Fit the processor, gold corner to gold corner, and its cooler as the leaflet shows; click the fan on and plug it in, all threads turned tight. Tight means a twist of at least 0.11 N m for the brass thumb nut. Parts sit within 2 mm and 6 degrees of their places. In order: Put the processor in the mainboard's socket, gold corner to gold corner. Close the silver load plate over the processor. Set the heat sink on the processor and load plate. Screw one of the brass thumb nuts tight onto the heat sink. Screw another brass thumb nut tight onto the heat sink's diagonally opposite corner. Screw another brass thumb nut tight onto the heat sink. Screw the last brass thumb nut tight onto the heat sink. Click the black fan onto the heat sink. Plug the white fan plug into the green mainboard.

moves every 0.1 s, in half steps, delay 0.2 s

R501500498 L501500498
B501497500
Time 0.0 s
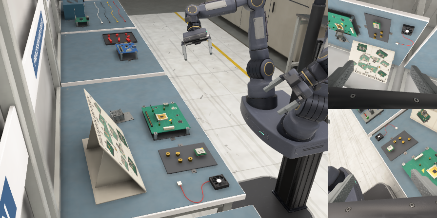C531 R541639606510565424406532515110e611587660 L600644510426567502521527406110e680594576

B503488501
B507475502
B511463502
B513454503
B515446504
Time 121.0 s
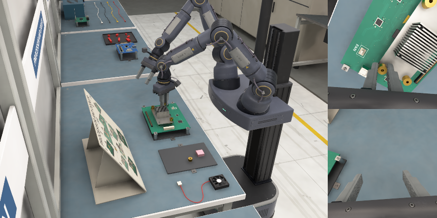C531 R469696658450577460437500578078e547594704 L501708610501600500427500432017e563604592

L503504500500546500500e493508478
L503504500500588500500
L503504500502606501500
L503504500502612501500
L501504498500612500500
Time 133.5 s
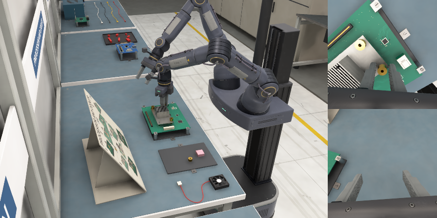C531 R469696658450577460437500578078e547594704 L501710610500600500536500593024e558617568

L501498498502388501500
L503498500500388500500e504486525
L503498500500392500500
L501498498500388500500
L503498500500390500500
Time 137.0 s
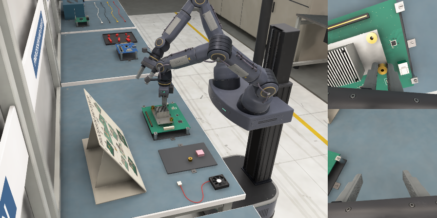C531 R469696658450577460437500578078e547594704 L501709610500600500522500598017e559614570

L499498502500610500500
L500498503502610501500e491528474
L500498503502610501500
L500498503500610500500
L500498503500612500500
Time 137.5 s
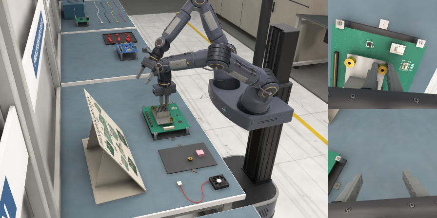C531 R469696658450577460437500578078e547594704 L501710609500600500595500531017e557620563

L500498503500610500500e492530479
L503498503500610500500
L503498503501610498500
L503498503501610498500
L503498503500610500500
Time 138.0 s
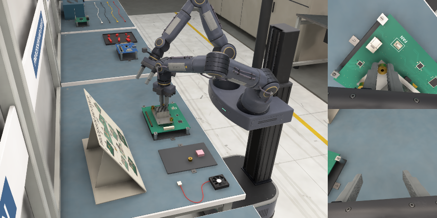C531 R469696658450577460437500578078e547594704 L501710609500600500574500433017e555627558

L504498501500602500500e493528486
L504498501500566500500
hold
L504498501500504500500
hold
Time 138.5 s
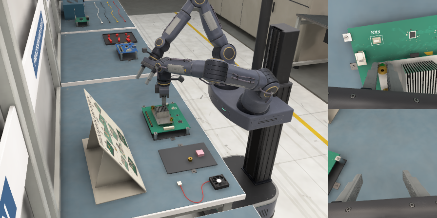C531 R469696658450577460437500578078e547594704 L501710610500600500503500400017e554633555

L503498500500500500510
L503498500500500500507
hold
hold
L503500500500492500500
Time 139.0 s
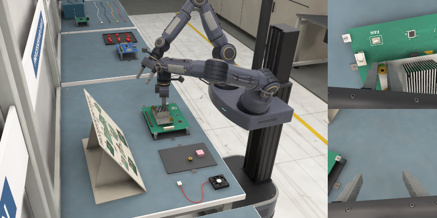C531 R469696658450577460437500578078e547594704 L501710610500600500502500400024e554633555

L503500500500452500500
L503498500500412500500
L503498500500394500500
L503498500500388500500e504482511
L500498500500390500500
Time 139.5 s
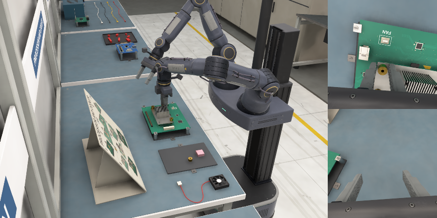C531 R469696658450577460437500578078e547594704 L501710610500600500545500411024e554631556

L501498498500390500500
L503498500500388500500
L503498500500390500500
L501498498500390500500e504482517
L500498500500388500500
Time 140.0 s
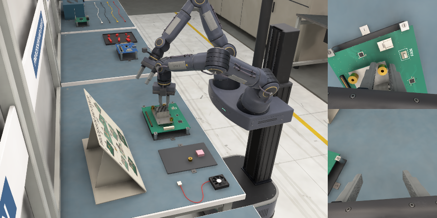C531 R469696658450577460437500578078e547594704 L501710610500600500600500494024e556624560

L503498500500390500500
L503498500500390500500
L503498500500390500500e504482522
L502498501500392500500
L503498500500388500500
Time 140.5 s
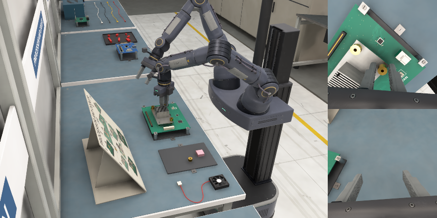C531 R469696658450577460437500578078e547594704 L501709610500600500555500584024e558617566

L503498500500390500500
L503498500500392500500e503486524
L501498498500390500500
L501498498500388500500
L503498500500388500500
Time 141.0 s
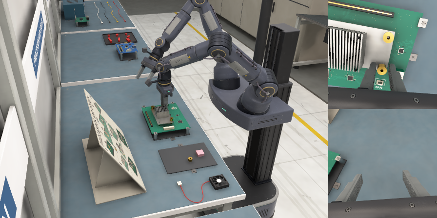C531 R469696658450577460437500578078e547594704 L501709610500600500455500589024e559612573

L503498500500390500500
L503498500500390500500
L503498500499388502500e503490530
L503498500499390502500
L503500500500390500500
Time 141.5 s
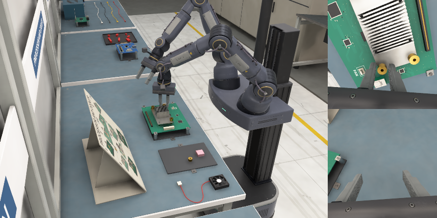C531 R469696658450577460437500578078e547594704 L501709610500600500400500506024e561608583

L503500500500398500500
L501498498500436500500
L501498498
hold
L503500500500500500476
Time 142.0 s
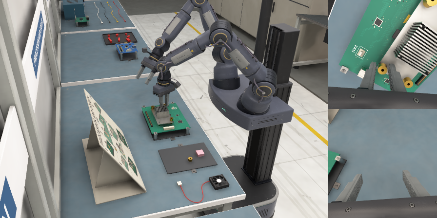C531 R469696658450577460437500578078e547594704 L501709610501600500427500431024e562605591

hold
L503498500
hold
hold
hold
L503498500500508500500
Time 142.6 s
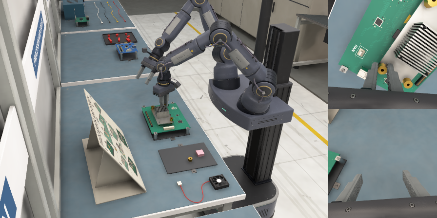C531 R469696658450577460437500578078e547594704 L501709610501600500427500431017e562606591

L503498500500548500500
L503498500500588500500
L503498500502606501500e495512461
L503498500502610501500
L501498498500610500500
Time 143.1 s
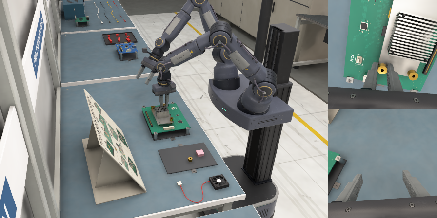C531 R469696658450577460437500578078e547594704 L501709610500600499405500470017e562606588

L501498498500612500500
L501498498500610500500
L501498498500610500500e490520462
L500498500500610500500
L500498500500610500500
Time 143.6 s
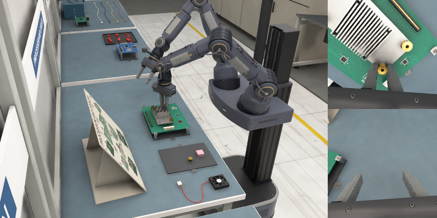C531 R469696658450577460437500578078e547594704 L501709610500600499426500567017e560609579

L500498500500612500500
L500498500500610500500
L500498500500612500500
L499498502500612500500e491528468
L499498502500610500500
